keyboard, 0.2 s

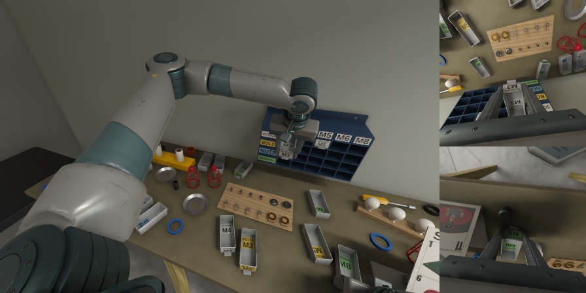R 369 610 187, 21 87 45, -91 0 41, 51. L 242 375 515, 17 92 36, -91 0 42, 51. Base. Head 38 34. Camera 630, 0 56 83, 100 0 0

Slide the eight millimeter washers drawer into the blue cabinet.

R> d1 x11 L> d13 r4 w22 k2 q2 j1 x11
